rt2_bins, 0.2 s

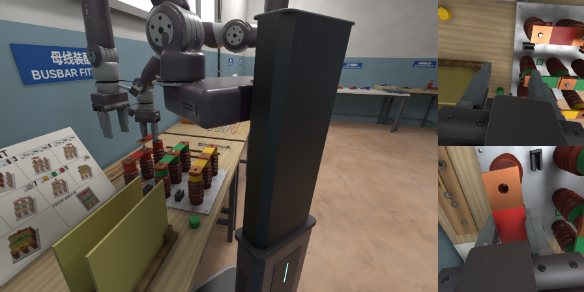R 442 179 1033, 0 0 -100, -75 -66 0, 40. L 271 327 1137, 1 1 -100, 56 -83 0, 56. Base. Camera -429 407 1351, 76 -52 -39, -56 -83 1

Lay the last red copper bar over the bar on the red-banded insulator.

0 128 127 118 128 127 128 164 128 128 128 128 128 128 103 128 128 128
